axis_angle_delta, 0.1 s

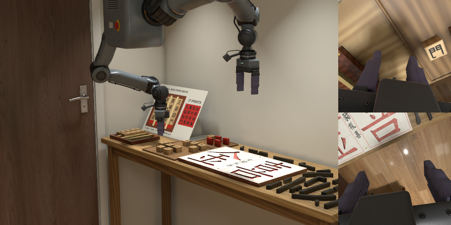R 325 -399 382, 0 0 -100, 0 -100 0, 94. L 252 315 70, 0 0 -100, -50 -86 0, 44. Base. Camera -797 -2146 692, 40 90 -19, 91 -41 -2

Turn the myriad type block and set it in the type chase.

right rotation: 1.00 0.00 0.04 0.1
left position: 2.9 -4.6 0.0; rotation: -0.01 0.01 -1.00 13.3
base: 0.0 0.0 0.0
